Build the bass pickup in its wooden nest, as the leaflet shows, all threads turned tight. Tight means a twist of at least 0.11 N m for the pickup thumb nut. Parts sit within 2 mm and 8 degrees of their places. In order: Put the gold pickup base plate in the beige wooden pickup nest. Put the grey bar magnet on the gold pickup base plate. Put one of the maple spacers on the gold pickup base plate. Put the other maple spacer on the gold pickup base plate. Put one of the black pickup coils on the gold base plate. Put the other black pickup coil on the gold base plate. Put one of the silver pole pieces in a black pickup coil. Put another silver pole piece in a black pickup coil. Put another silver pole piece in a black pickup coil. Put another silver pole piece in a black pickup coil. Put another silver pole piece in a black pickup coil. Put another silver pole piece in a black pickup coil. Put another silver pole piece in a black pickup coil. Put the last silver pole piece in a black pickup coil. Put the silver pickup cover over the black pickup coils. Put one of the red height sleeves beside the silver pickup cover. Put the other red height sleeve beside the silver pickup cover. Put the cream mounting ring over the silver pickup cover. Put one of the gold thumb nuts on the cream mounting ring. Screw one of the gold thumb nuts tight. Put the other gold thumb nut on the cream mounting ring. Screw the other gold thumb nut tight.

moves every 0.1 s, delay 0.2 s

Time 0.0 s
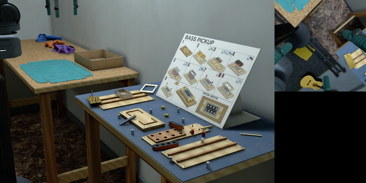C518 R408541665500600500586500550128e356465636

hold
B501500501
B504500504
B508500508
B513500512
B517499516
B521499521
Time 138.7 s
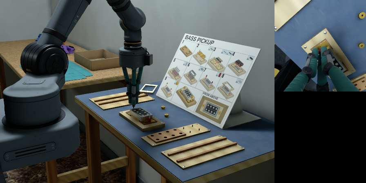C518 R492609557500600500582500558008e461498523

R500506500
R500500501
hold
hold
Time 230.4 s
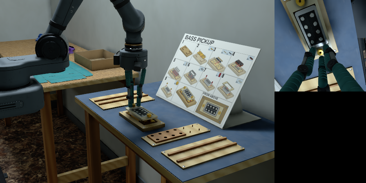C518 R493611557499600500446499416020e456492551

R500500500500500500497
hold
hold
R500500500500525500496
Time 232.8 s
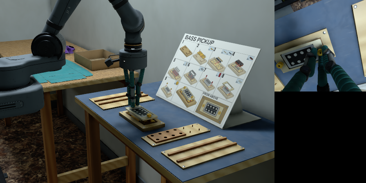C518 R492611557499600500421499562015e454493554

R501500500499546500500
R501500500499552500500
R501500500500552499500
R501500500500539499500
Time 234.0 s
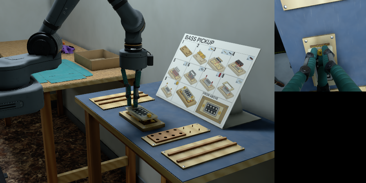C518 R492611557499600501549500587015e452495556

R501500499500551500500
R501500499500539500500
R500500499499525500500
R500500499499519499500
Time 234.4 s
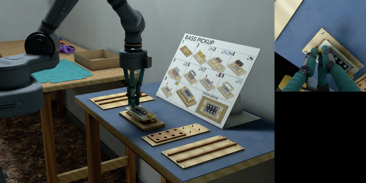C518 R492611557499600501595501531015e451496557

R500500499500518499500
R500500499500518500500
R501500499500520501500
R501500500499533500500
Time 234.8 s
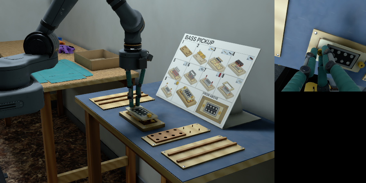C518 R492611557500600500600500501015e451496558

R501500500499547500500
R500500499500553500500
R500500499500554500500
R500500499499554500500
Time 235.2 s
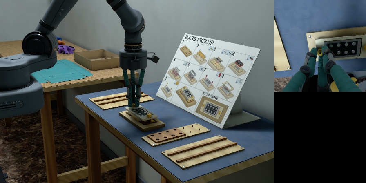C518 R492611557499600500587501450015e450497558

R500500500499550500500
R500500500500495500500
hold
hold
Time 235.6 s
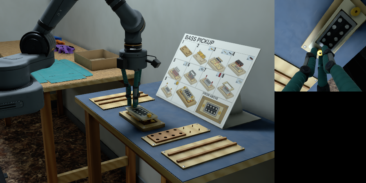C518 R492611557499600500525500403015e449498559

hold
hold
R500500500500500500510
R500500500500500500507
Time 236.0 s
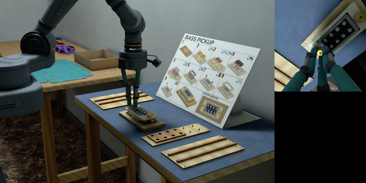C518 R492611557499600501545501411015e450497559

hold
hold
R500500500500499500500
R500500500500483500500
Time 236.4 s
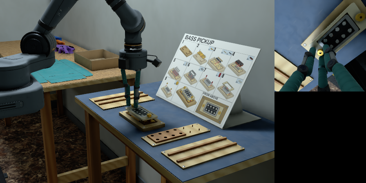C518 R492611557499600501546501411022e450497559

R500500500500463500500
R500500500500452500500
R500500500501449500500
R500500500501450500500
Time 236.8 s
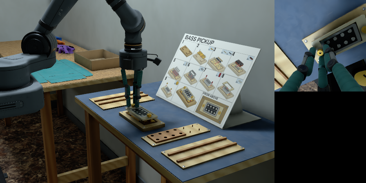C518 R492611557499600500575501433022e450497558

R500501500500450500500
R500500500500449500500
R500500500501449500500
R500500500501450500500
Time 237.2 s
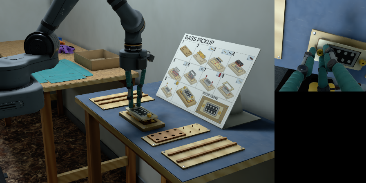C518 R492611557499600500600501504022e451496558

R500500500500451500492
R500500500500466500500
hold
hold
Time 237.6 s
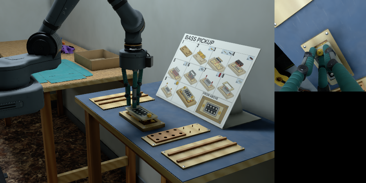C518 R492611557499600500572500569020e452495557

hold
R500500500500500500500
R500500500500500500497
hold
hold
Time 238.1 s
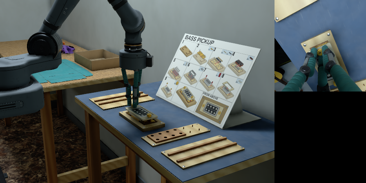C518 R492611557499600500568500573015e452495556

R500500500500500500496
R500500500500500500508
hold
hold
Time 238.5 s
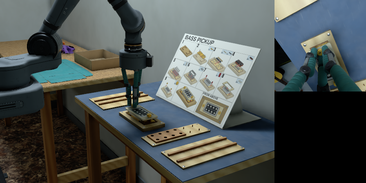C518 R492611557499600500568500573014e452495556

R500500500500522500500
R500500500500543500500
R500500500500550500500
R500500500500548500500
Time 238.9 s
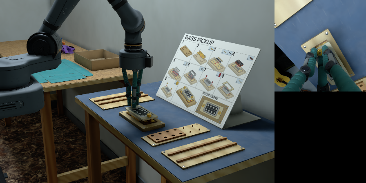C518 R492611557499600501583500556015e452495556

R500500500500491500500
hold
hold
hold
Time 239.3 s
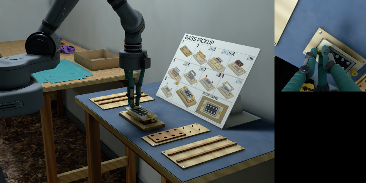C518 R492611557499600501593501537015e452495557

hold
R500500500500501500490
hold
R500500500500500500500
hold
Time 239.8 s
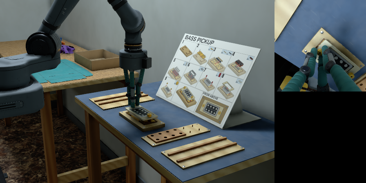C518 R492611557499600501593501538015e452495557

hold
hold
R500500500500501500500
R500500500500504500500
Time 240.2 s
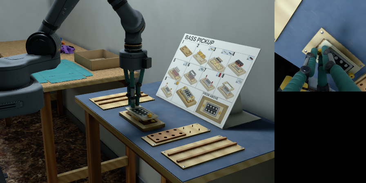C518 R492611557499600501593501538014e452495557

R500500500500508500500
R500500500500510500500
R500500500500511500500
R500500500500511500500
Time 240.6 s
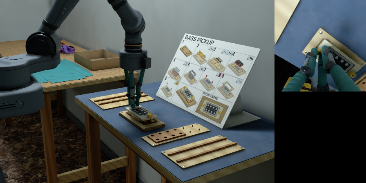C518 R492611557499600501595501531014e452495557

R500500500500510500500
R500500500500508500500
R500500500500505500500
R500500500500504500500
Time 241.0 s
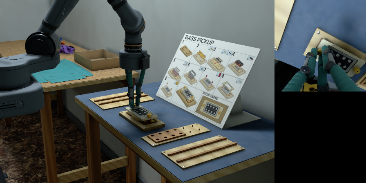C518 R492611557499600501599501517014e452495557

R500500500500504500500
R500500500500504500500
R500500500500504500500
R500500500500504500500
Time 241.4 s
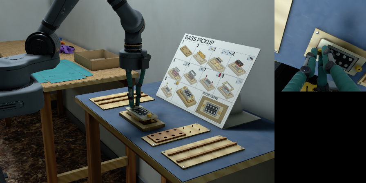C518 R492611557499600501599501511014e452495557

R500500500500504500500
R500500500500504500500
R500500500500504500500
R500500500500505500500
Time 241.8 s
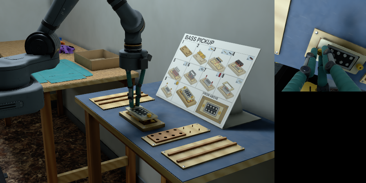C518 R492611557499600501600501506014e451495557

R500500500500504500500
hold
hold
R500500500500501500511
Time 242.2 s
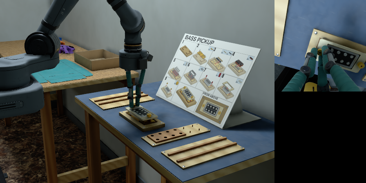C518 R492611557499600501600501502014e451495557

hold
hold
hold
hold
hold
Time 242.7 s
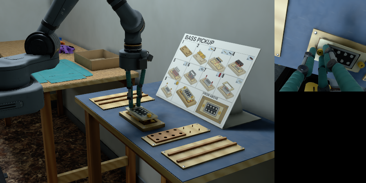C518 R492611557499600501600501501021e451495557

R500496500
R500490500
R501481498500500500540
R503471495500500501540
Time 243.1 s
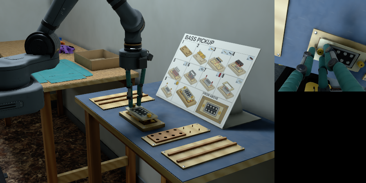C518 R492611557499600501600501501025e451495557

R504464492500500501540
R506462490500500500540
R506466490500500500540
R505472491500500501540
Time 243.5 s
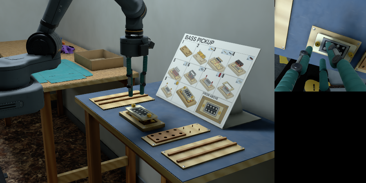C518 R493599555499600501600501501039e446491556

R503479493500500501540
R502485496500500500540
R501492498500500500536
R501497499
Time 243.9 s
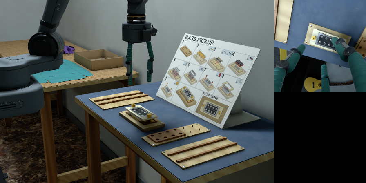C518 R496585551499600501600501501079e442489554

hold
hold
hold
hold
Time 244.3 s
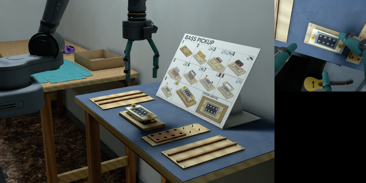C518 R496584551499600501600501501110e442489553

hold
hold
hold
hold
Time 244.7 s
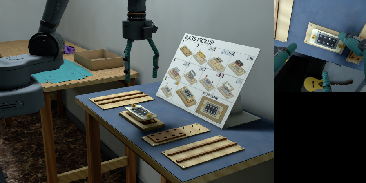C518 R496584551499600501600501501110e442489553

hold
hold
hold
hold
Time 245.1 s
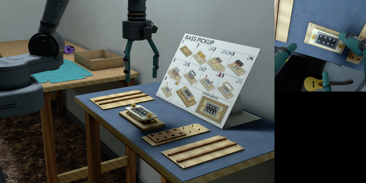C518 R496584551499600501600501501110e442489553

done
